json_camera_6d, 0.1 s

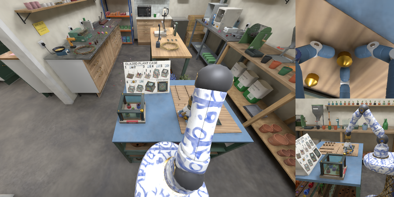R 299 160 787, -1 66 75, -2 -75 66, 36, tips 0 -27 132, 23 13 133, -22 13 133. Base. Head 0 49. Camera 1605, 0 -66 -75
{"arm": {"position": [0.299, 0.160, 0.787], "rotation": [-1.000, 0.008, -0.017, -0.017, -0.748, 0.663], "gripper": 0.036, "thumb": [0.000, -0.027, 0.132], "index": [0.023, 0.013, 0.133], "middle": [-0.022, 0.013, 0.133]}, "base": [0.000, 0.000, 0.000], "head": [0.000, 0.849]}

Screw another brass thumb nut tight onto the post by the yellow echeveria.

{"arm": {"position": [0.299, 0.160, 0.788], "rotation": [-1.000, 0.008, -0.017, -0.017, -0.748, 0.663], "gripper": 0.030, "thumb": [0.000, -0.022, 0.132], "index": [0.020, 0.012, 0.133], "middle": [-0.019, 0.011, 0.133]}, "base": [0.000, 0.000, 0.000], "head": [-0.002, 0.849]}
